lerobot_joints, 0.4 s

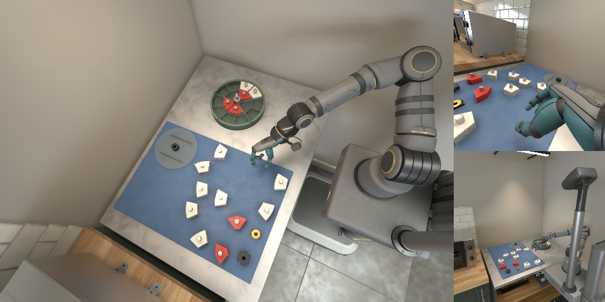R joints 77 68 86 128 -58 25 30, 435 120 115, -19 55 -82, 95 33 0, 16, tips 13 20 105, 13 59 106, 6 37 62. Torso joints 580. Base. Camera 374 345 855, 24 -28 -93, -90 -43 -10
{"j1.pos": 77.1, "j2.pos": 67.6, "j3.pos": 86.2, "j4.pos": 127.9, "j5.pos": -58.4, "j6.pos": 25.3, "j7.pos": 29.8, "grip.pos": 20, "thumb_x.pos": 12.8, "thumb_y.pos": 19.6, "thumb_z.pos": 104.8, "index_x.pos": 13.0, "index_y.pos": 59.0, "index_z.pos": 105.7, "middle_x.pos": 5.6, "middle_y.pos": 36.9, "middle_z.pos": 62.0, "t1.pos": 580.3, "forward.pos": 0.0, "left.pos": 0.0, "turn_left.pos": 0.0}

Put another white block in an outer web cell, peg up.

{"j1.pos": 84.5, "j2.pos": 78.5, "j3.pos": 86.7, "j4.pos": 136.7, "j5.pos": -56.8, "j6.pos": 34.7, "j7.pos": 13.7, "grip.pos": 19, "thumb_x.pos": 13.0, "thumb_y.pos": 19.2, "thumb_z.pos": 104.5, "index_x.pos": 13.0, "index_y.pos": 58.9, "index_z.pos": 105.7, "middle_x.pos": 5.6, "middle_y.pos": 36.9, "middle_z.pos": 62.1, "t1.pos": 581.6, "forward.pos": 0.0, "left.pos": 0.0, "turn_left.pos": 0.0}
